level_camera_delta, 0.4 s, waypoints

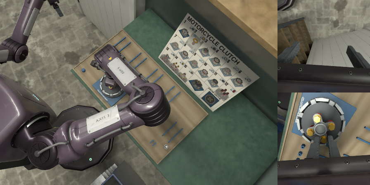R -103 946 308, 0 100 0, 29 0 96, 19. L -428 929 730, 0 100 0, -39 0 92, 110. Base. Camera 1056, 1 97 26, 100 -1 0

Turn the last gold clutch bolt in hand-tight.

R500500500500467500481 L500500499499499500500 B500500500
